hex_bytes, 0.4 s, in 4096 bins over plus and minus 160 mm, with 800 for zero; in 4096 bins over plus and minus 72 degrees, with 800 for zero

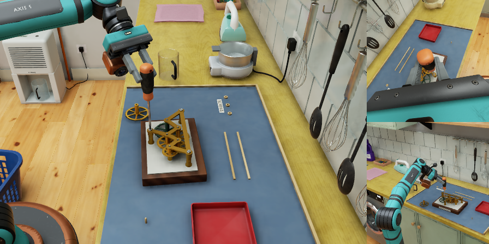R -92 433 761, 47 63 -61, -80 1 -60, 31. Camera 694, 0 61 80, 100 -1 0

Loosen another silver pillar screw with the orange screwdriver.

8007FD8058328037DFFFF
